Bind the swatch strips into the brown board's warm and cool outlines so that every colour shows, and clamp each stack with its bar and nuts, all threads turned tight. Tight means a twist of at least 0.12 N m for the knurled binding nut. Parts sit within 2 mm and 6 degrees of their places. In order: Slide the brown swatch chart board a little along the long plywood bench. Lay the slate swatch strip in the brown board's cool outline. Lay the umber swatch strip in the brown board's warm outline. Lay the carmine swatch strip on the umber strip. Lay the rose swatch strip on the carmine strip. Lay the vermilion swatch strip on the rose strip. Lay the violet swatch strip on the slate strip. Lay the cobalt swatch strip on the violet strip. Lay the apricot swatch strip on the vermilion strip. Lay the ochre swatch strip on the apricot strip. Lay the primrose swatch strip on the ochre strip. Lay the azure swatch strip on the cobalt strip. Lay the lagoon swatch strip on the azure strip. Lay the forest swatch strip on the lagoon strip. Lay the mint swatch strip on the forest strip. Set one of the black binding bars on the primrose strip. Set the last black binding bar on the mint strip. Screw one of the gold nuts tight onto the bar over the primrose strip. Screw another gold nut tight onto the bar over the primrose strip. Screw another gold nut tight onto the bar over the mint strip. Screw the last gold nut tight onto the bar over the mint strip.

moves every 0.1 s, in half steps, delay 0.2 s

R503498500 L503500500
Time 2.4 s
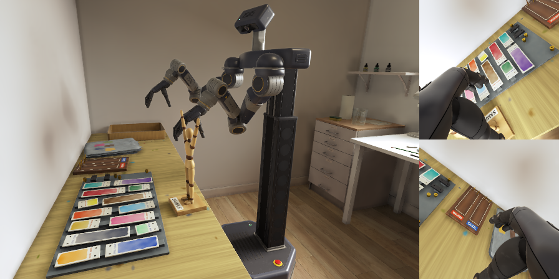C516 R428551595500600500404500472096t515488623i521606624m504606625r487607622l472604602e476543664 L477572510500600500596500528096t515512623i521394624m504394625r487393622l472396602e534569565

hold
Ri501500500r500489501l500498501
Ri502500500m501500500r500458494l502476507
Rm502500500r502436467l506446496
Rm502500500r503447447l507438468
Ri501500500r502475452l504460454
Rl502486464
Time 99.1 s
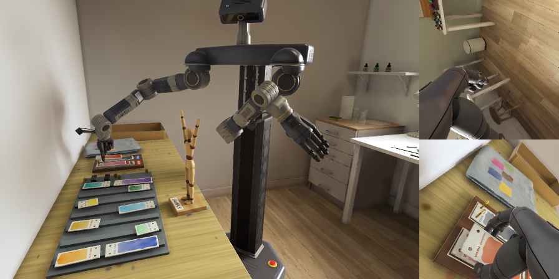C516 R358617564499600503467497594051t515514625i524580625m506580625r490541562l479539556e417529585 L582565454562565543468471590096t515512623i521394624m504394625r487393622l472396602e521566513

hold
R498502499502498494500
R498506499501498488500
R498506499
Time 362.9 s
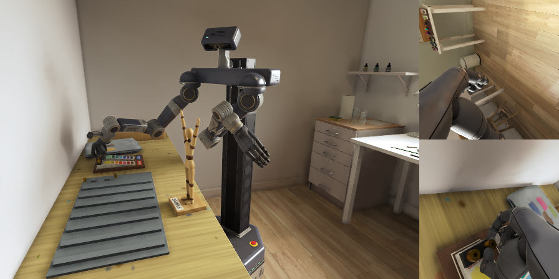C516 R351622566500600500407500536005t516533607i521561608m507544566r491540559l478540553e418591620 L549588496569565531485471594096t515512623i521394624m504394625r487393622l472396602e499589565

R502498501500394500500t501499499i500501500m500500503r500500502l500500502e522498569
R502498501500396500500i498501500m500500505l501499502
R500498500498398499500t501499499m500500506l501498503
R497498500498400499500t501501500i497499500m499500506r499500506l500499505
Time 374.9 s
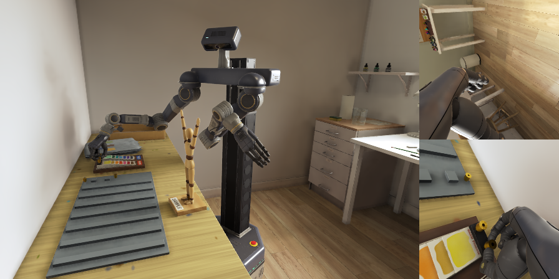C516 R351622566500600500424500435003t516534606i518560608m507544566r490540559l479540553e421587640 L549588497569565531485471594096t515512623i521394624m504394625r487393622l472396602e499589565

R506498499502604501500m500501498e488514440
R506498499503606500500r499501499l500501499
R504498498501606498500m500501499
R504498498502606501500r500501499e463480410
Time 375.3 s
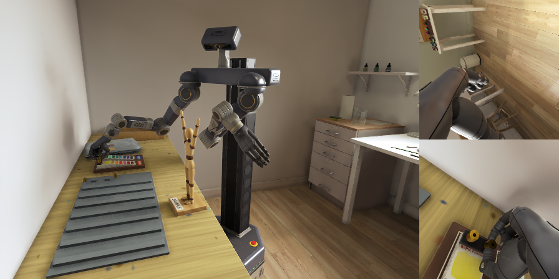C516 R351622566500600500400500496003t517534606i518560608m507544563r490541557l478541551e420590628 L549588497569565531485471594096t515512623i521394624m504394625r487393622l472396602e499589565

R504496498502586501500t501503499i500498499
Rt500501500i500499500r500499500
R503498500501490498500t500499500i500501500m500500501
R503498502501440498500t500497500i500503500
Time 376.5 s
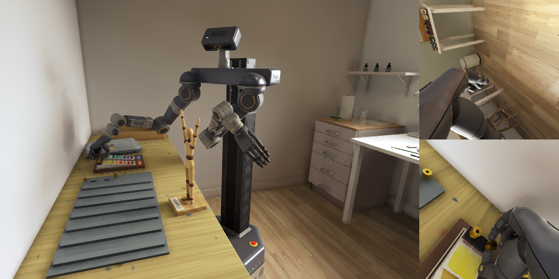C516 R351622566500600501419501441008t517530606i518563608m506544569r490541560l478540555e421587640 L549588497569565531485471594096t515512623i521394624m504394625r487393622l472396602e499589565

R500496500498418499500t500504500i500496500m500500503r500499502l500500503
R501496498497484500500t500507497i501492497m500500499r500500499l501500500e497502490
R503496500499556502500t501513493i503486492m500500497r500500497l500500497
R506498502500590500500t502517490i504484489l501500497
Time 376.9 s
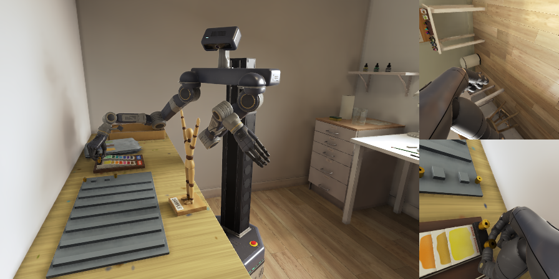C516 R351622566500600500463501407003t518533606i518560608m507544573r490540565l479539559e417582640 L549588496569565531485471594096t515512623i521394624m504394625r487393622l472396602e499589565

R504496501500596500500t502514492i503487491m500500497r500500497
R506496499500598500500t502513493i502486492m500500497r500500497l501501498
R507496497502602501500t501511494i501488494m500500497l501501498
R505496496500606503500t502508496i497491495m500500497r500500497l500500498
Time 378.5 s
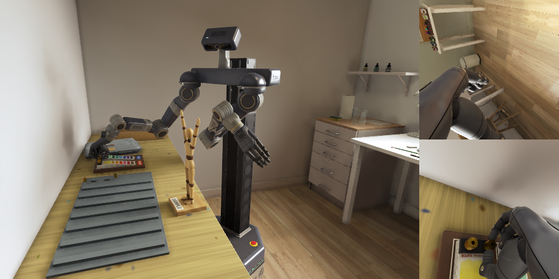C516 R352622566501600501400501491007t515531605i518563607m507544567r490540559l478540554e423592631 L549588497569565531485471594096t515512623i521394624m504394625r487393622l472396602e499589565

R500498500497402500500m500500506
R499498502497404500500t501502500m500500505r500500505l500500504
R500498500498406499500t501505498i501495498m500500502r500500503l501500502
R501496498498416499500t500503500i500496500m500500502r500500503l501500502
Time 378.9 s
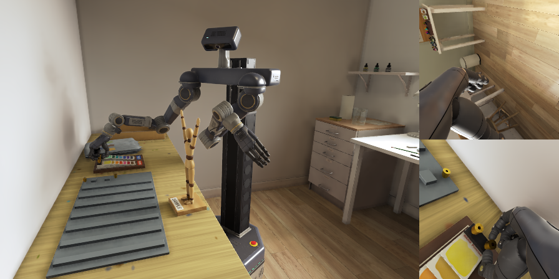C516 R351622566500600501434501425008t517531606i518563607m507543572r490540563l478539557e420586640 L549588497569565531485471594096t515512623i521394624m504394625r487393622l472396602e499589565

R501494498497452500500t501508497i501492497m500500499r500501499l500500499
Rt502515492i503486492m500500497r500500497l500500498
Rt503520488i504483488
R503496500500500500500t502517490i502484489m500500497r500500497l501501497
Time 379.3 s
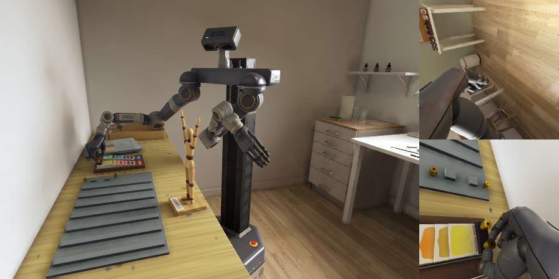C516 R351622566500600500476500403003t518534606i519561607m507543572r491540564l479539558e415581638 L549588496569565531485471594096t515512623i521394624m504394625r487393622l472396602e499589565

Rt502516491i500484490m500500497r500500497
R501496498500508500500t504519488i503481488m500500497l501501498
R503496500500532500500t504521486i502479486m500500497r499500497l500500498
R503496500500552500500t505522486i504479486m500500497l500500498e523518516
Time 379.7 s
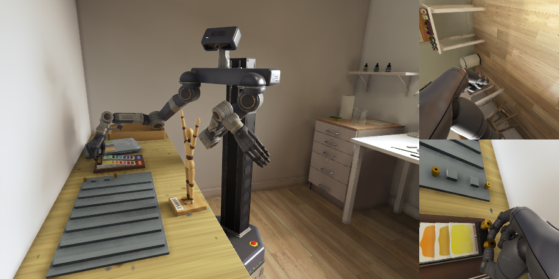C516 R351622566501600500474500403002t516535606i519561607m507544568r491540561l479540555e415581638 L549588497569565531485471594096t515512623i521394624m504394625r487393622l472396602e499589565

R503496500500562500500t505522485m500500497r500501497l500500498
R503496500500556500500m500500497l500501498
R503496500500530503500
Rm500501498r499501498l500501498
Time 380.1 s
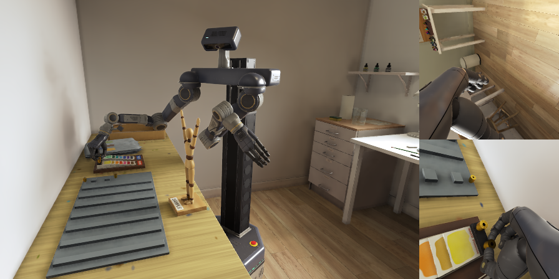C516 R351622566501600500438500422002t516535606i518560608m507544565r490541558l479540553e420586640 L549588497569565531485471594096t515512623i521394624m504394625r487393622l472396602e499589565

R501496498500502500500
hold
Rr500502499
R501496498500506500500
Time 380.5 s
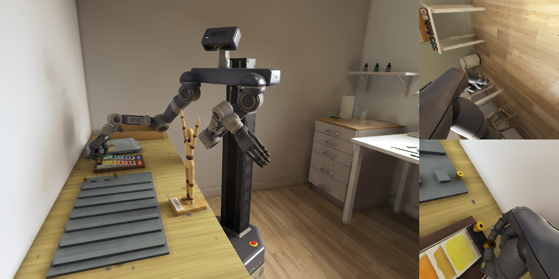C516 R351622566500600500434500425002t516535606i518560608m507545563r490542556l478541551e421586640 L549588497569565531485471594096t515512623i521394624m504394625r487393622l472396602e499589565

R503496500500530500500
R503496500500552500500
R503496500500560500500e506514482
R503496500502554501500
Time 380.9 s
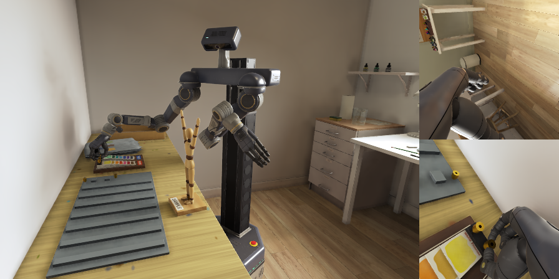C516 R351622566500600500420500440002t516535606i518560608m507545563r490543556l478541551e423589639 L549588497569565531485471594096t515512623i521394624m504394625r487393622l472396602e499589565

R503496500502532501500
hold
R500496500
hold
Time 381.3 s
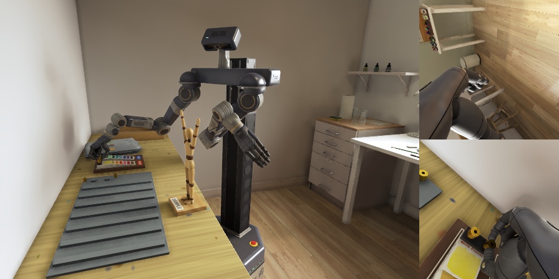C516 R351622566500600500408500462002t516535606i518560608m507545563r490543556l478541551e423590636 L549588496569565531485471594096t515512623i521394624m504394625r487393622l472396602e499589565

R500496500500506500500
R502496501500530500500
R503496500500552500500
R503496500500560500500
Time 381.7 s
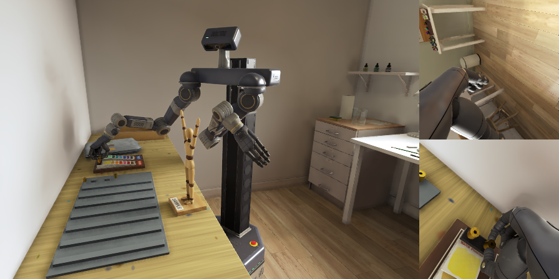C516 R351622566500600500406500466002t516535606i518560608m507545563r490543556l478541551e423591634 L549588497569565531485471594096t515512623i521394624m504394625r487393622l472396602e499589565

R503496500500552500500e484494467
R503496500500530500500t507523484l500501500
hold
R502496501
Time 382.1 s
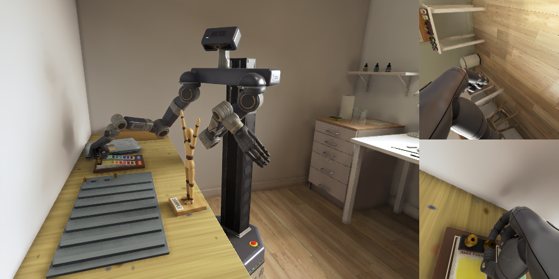C516 R352622566500600500400500505002t516535606i518560608m507545563r490543556l478541551e421591628 L549588496569565531485471594096t515512623i521394624m504394625r487393622l472396602e499589565

hold
hold
R502496501501526498500
R502498501501552498500
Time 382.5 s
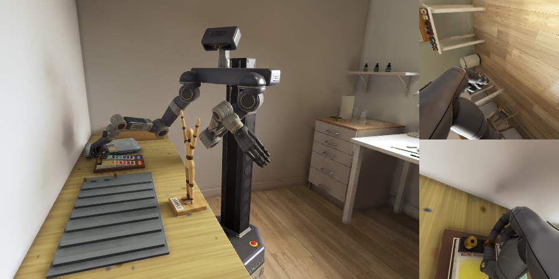C516 R352622566500600500400500506002t516535606i518560608m507545563r490543556l478542551e421591628 L549588497569565531485471594096t515512623i521394624m504394625r487393622l472396602e499589565

R503498500502562501500
R503498500502558501500
R502496501500536500500
hold
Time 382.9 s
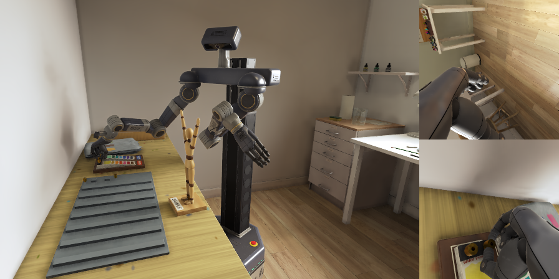C516 R352622566500600500411500546002t516535606i518560608m507545563r490543556l478542551e417590618 L549588496569565531485471594096t515512623i521394624m504394625r487393622l472396602e499589565

hold
Rt505518489i503484490
R502498501500494500500t502506497i501494497
R502498501500460500500t500499500i500501500e506504536
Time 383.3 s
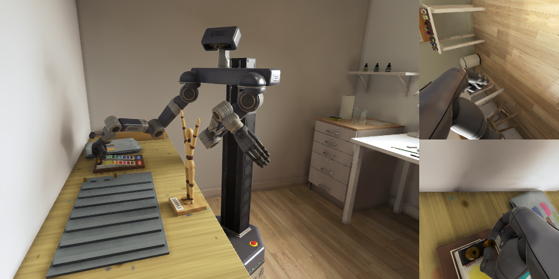C516 R352622566500600500414500550002t516535606i519560608m507545563r490543556l478542551e417589617 L549588497569565531485471594096t515512623i521394624m504394625r487393622l472396602e499589565

R500498500500422500500t499498500i499502500
R502498501498406499500t499496500i499503500
R502498501498402499500e525502569
R502498501500400500500i500502500
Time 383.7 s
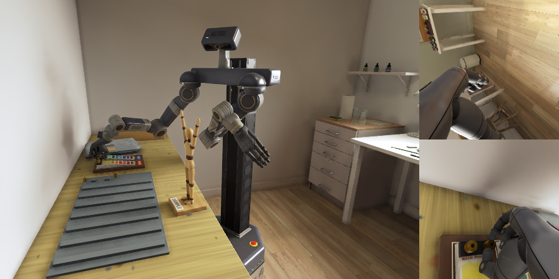C516 R351622566501600500400501496007t516532607i518563608m507545563r490543556l478542551e421591628 L549588497569565531485471594096t515512623i521394624m504394625r487393622l472396602e499589565

R503500500500400500500m500499505r500498504l501498503
R501500498498402499500t501500500m500500506l500499503
R501498498498404499500t501503500i500496500m500499511r500497510l501497508e475462529
R501498498497406500500t501505500i500495500
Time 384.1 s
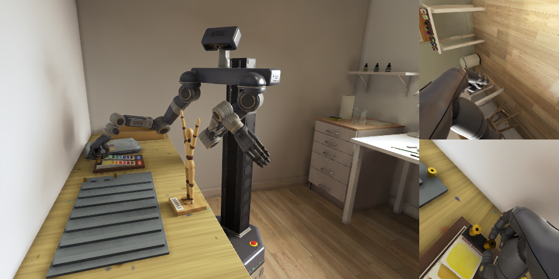C516 R351622566501600501423502436008t516530607i518564608m507544567r490542558l478541553e422588639 L549588497569565531485471594096t515512623i521394624m504394625r487393622l472396602e499589565

R501498498497408500500i501495500
R503496500497438500500i500500499
R504496498498474499500t501504497i502492496m500500499r500501500
Rt501513492i503484491m500500497r500500497l500501498
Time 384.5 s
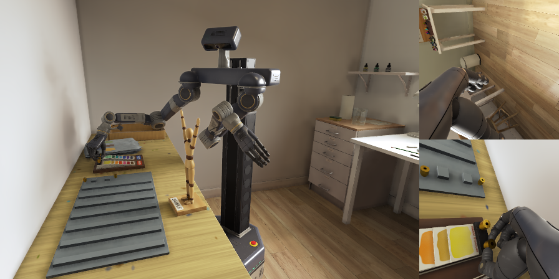C516 R351622566500600501474500404004t518534607i518561609m507543574r490540566l479539559e415580639 L549588496569565531485471594096t515512623i521394624m504394625r487393622l472396602e499589565

Rt501514491i503483490l501500497
Rt501511494i502488493m500500497r500500497
Rt501510494i502489494m500500497r500500497l501501497
R503498500500502500500t501512493i502486492m500500497r500500497l501500498
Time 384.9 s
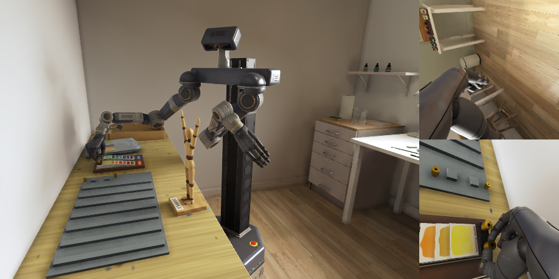C516 R351622566500600500476500403003t518534606i519560608m507543571r490540563l479539557e414580638 L549588496569565531485471594096t515512623i521394624m504394625r487393622l472396602e499589565

R500498500500522500500t501510494i502488494m500500497l500500498
R502496501500546500500i502489494m500500497r500500497l500500498
R500496503500560500500m500500497l500500498e523518516
R502496501500560500500m500500497r500501497l500501498
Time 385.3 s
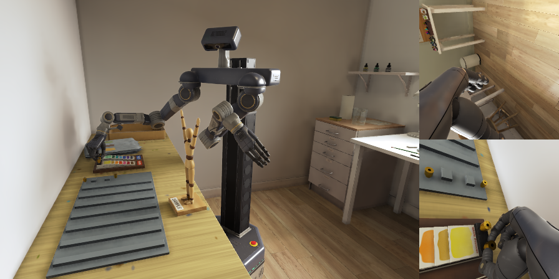C516 R351622566501600500455500411003t517533606i518559608m507543567r490540560l479540554e417582640 L549588496569565531485471594096t515512623i521394624m504394625r487393622l472396602e499589565

R502496501499542502500
Rt503512494i502489494m500501498l500501499
Rt504514493i503487493m500501498r500501499l500501499
Rt504516491i503485491
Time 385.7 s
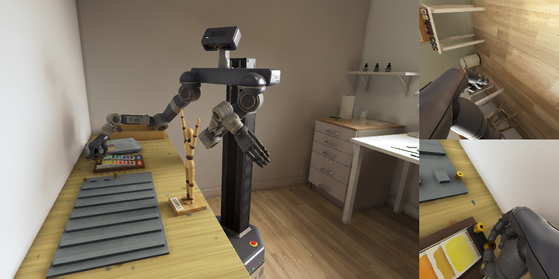C516 R351622566500600499435500424003t516534606i518559608m507544565r490541557l479540552e420585641 L549588496569565531485471594096t515512623i521394624m504394625r487393622l472396602e499589565

Rt504517490i503484490m500501499r499501499l500501499
Rt503519488i500482488r499501499
R504496498t504520487i502481487
R504498498t505523485i505479485r500502499
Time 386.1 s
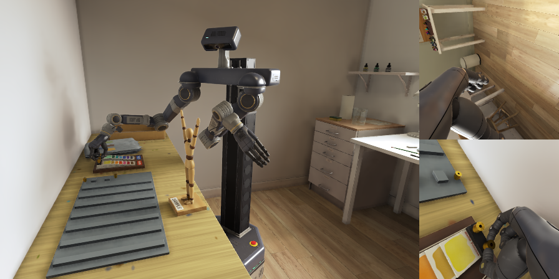C516 R351622566500600499435500424003t516534606i518559608m507545563r490542556l478542551e420585641 L549588497569565531485471594096t515512623i521394624m504394625r487393622l472396602e499589565

Ri505479484
hold
hold
R504498501503526500500
R504498501503552500500
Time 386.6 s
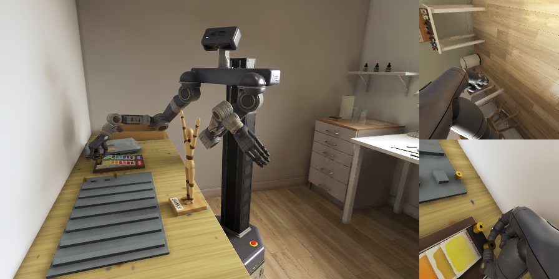C516 R351622566500600499435500424003t516534606i518559608m507545563r490543556l478542551e420585641 L549588497569565531485471594096t515512623i521394624m504394625r487393622l472396602e499589565

R504498501500562500500
R506498502500558500500
R504498501500536500500e499506487
R504498501500514500500
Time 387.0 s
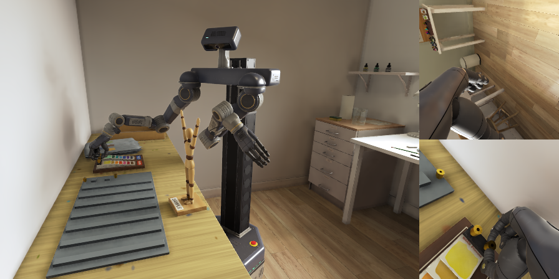C516 R351622566500600500412500452003t515534606i518559608m507545563r490543556l478542551e423589637 L549588496569565531485471594096t515512623i521394624m504394625r487393622l472396602e499589565

hold
hold
R503498502503526500500
R505498503503552500500t508523484
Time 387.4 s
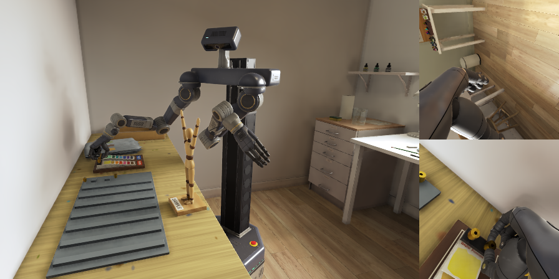C516 R351622566500600499408500462003t514534606i518559608m507545563r490543556l478542551e422589637 L549588497569565531485471594096t515512623i521394624m504394625r487393622l472396602e499589565

R506498502500562500500
R506498502500560500500
R504498501500538500500e486494475
hold
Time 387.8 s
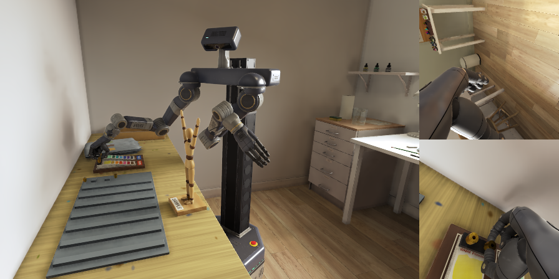C516 R351622566500600500400500496003t515534606i518559608m507545563r490543556l478542551e421591629 L549588496569565531485471594096t515512623i521394624m504394625r487393622l472396602e499589565

hold
hold
R506498502501528498500
R506498502501556498500
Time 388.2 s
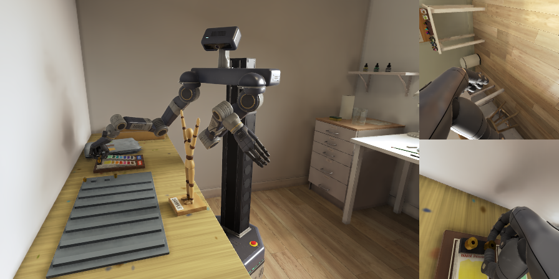C516 R351622566500600500400500506003t514534606i518559608m507545563r490543556l478542551e420590629 L549588497569565531485471594096t515512623i521394624m504394625r487393622l472396602e499589565

R506498502500566500500
R506498502502562501500
R504498501502540501500
R504498501501516498500
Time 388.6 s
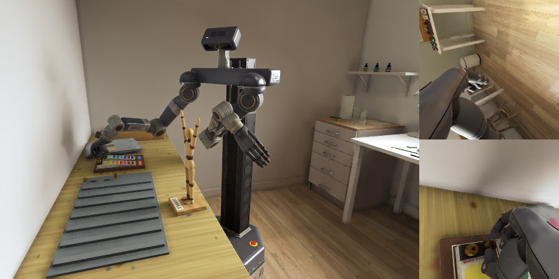C516 R352622566500600500412500547003t514534606i519559608m507545563r490543556l478542551e417589619 L549588496569565531485471594096t515512623i521394624m504394625r487393622l472396602e499589565

hold
Rt511523484i505479485
R504498501500502500500
hold
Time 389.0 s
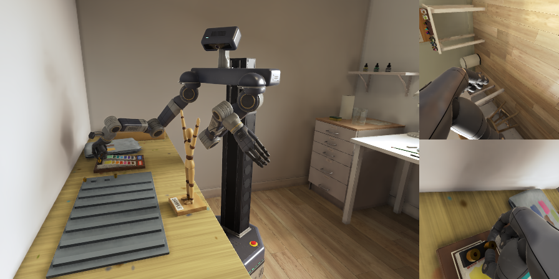C516 R352622566500600500415500552003t513534606i519559608m507545563r490543556l478542551e416589617 L549588497569565531485471594096t515512623i521394624m504394625r487393622l472396602e499589565

hold
hold
hold
Rt509519489i504483489
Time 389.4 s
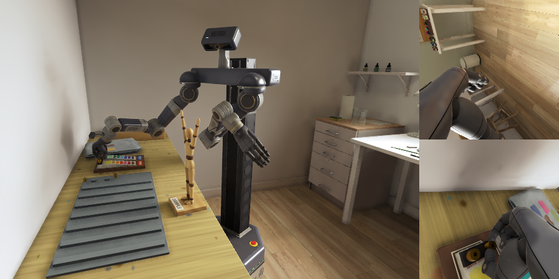C516 R352622566500600500415500552003t514534606i518559609m507545563r490543556l478542551e416589617 L549588497569565531485471594096t515512623i521394624m504394625r487393622l472396602e499589565

Rt503507497i501494497
Rt500499500i500501500
Rt500498500i500502500
Rt500496501i500504500
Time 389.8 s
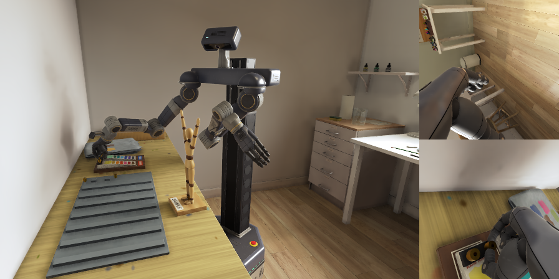C516 R352622566500600500415500553003t514534607i518559609m507545563r490543556l478542551e416589617 L549588497569565531485471594096t515512623i521394624m504394625r487393622l472396602e499589565

Rt500496501
Rt500497500
Rt502500499m500499505r500498504l500498504
R502494501t503499499i499502499m500499506l500499503
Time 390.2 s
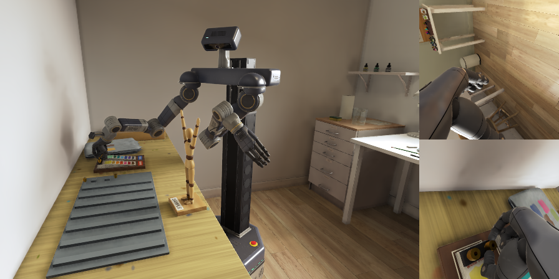C516 R352622566500600500415500553009t513530607i518563609m507545563r490543556l478542551e416589617 L549588496569565531485471594096t515512623i521394624m504394625r487393622l472396602e499589565

R502484501m500500506r500498507l501498506
R503474500500496500500t502499500m499500506e488488504
R502476497500480500500m499499505l500500503
R503486495500462500500t501500500m500499504r500500502l500500502
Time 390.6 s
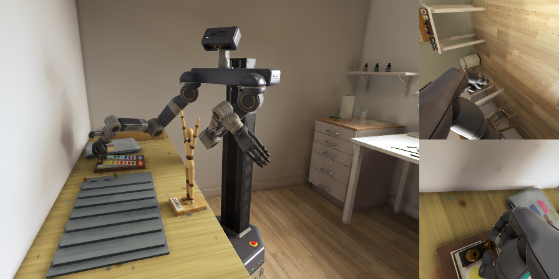C516 R352620566500600500415500553011t516529606i517565608m507544569r490541561l478540555e415588617 L549588496569565531485471594096t515512623i521394624m504394625r487393622l472396602e499589565

R505494493500452500500m500500502r500500502l500500502
R505496493500444500500r500500502
R506496492498432499500e516504550
R507498490498420499500r500499501e517500556
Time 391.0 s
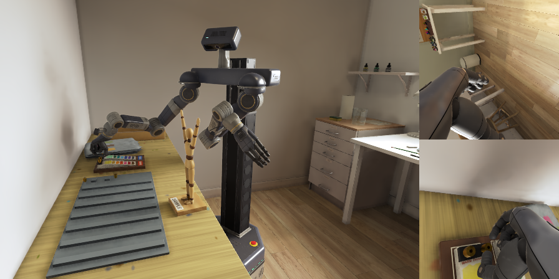C516 R352618565501600501403500526011t517529606i517566608m506543574r490541564l478539559e417589624 L549588497569565531485471594096t515512623i521394624m504394625r487393622l472396602e499589565

R506498487499414502500e515496552
R506498487499412502500e506490546
R506498487498410499500
R505498489498412499500
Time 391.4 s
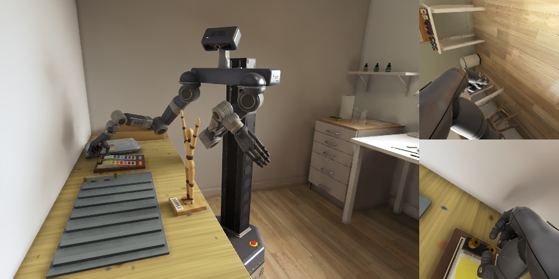C516 R353618563500600501406500466011t517529606i517566608m506544574r490540566l478539559e420588635 L549588497569565531485471594096t515512623i521394624m504394625r487393622l472396602e499589565

R504498491498420499500
R504498491497432500500
R505504489499456502500
R507510490500478500500t500501500i500499500
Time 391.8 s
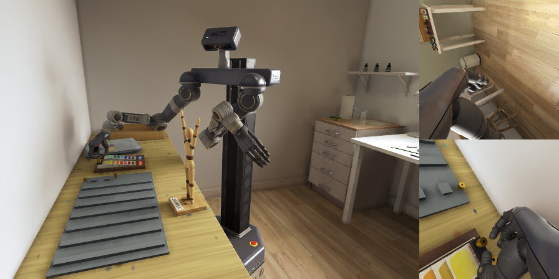C516 R354618560501600501444501417011t517529606i517566608m506544574r490540566l478539559e417583639 L549588497569565531485471594096t515512623i521394624m504394625r487393622l472396602e499589565

R506512495
R503512500500498500500
R503512500
R503508500
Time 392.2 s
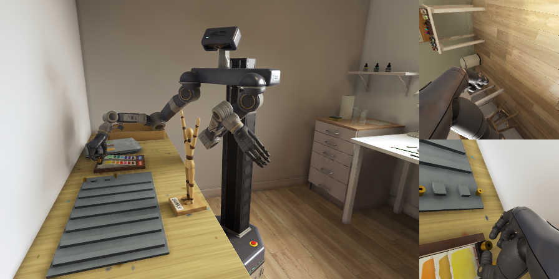C516 R354620559500600500458500409010t517529606i517565608m506544574r490540566l478539559e416583638 L549588496569565531485471594096t515512623i521394624m504394625r487393622l472396602e499589565

R503504500t501502499i501497499
R503502500t500503500i500496500
Rt500504500i500495500
Ri500496501
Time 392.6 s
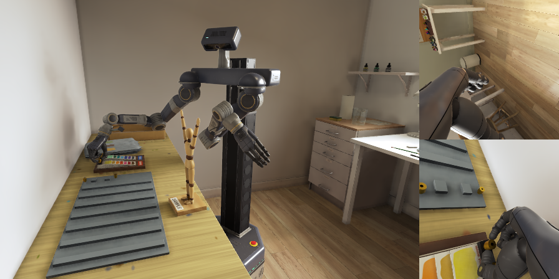C516 R355622558500600500458500409008t517530606i518564607m506544574r490540566l478539559e417584637 L549588497569565531485471594096t515512623i521394624m504394625r487393622l472396602e499589565

R502498501t500502500i501495500
Rt500502500i500500499
Rt501502498i501495497
Rt502511494i503487492m500500498r500501498l501500498
Rt503519488i505479487m500500497r500500497
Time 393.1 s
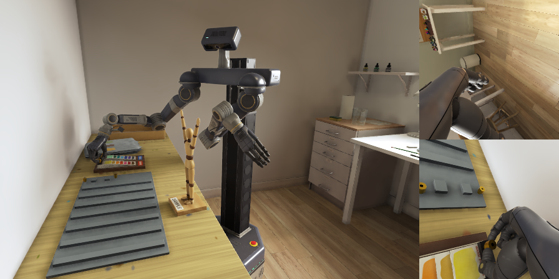C516 R354622558500600500458500409003t517534606i518561608m506544574r490540566l478539559e417584637 L549588496569565531485471594096t515512623i521394624m504394625r487393622l472396602e499589565

Rt502520488i504478485m500500497l501500497
Rt502522487i503477485m500500497r500500497
Ri505477484m500500497r500500497l501500498
Rt504522486m500500497l500500498
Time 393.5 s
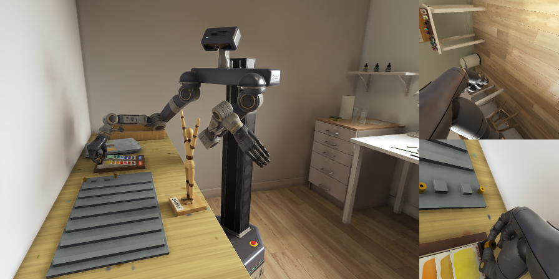C516 R355622558500600500458500409002t517535606i518560608m506544571r490540563l479539556e417584637 L549588496569565531485471594096t515512623i521394624m504394625r487393622l472396602e499589565

Ri505477483m500500497r500500497l500500498
hold
Rm500500497r500501497l500501498
R502500501500504500500e499496504
R502500501500526500500m500500497l500501498
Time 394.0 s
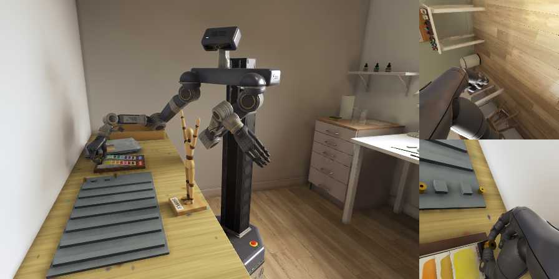C516 R354622558500600500458500409002t517535606i519560609m506544566r490540558l479540553e417584637 L549588496569565531485471594096t515512623i521394624m504394625r487393622l472396602e499589565

R502498501500550500500m500501498r499501498
R502498501502560501500
R502498501502558501500
R502498501500536500500m500501499r500502499l500501499
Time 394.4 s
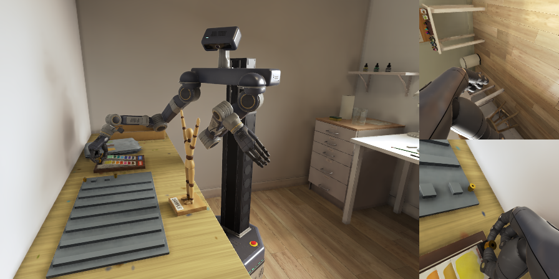C516 R355622558500600500433500426003t516535606i519560609m506545563r490541557l478541552e419586637 L549588497569565531485471594096t515512623i521394624m504394625r487393622l472396602e499589565

hold
hold
hold
hold
hold
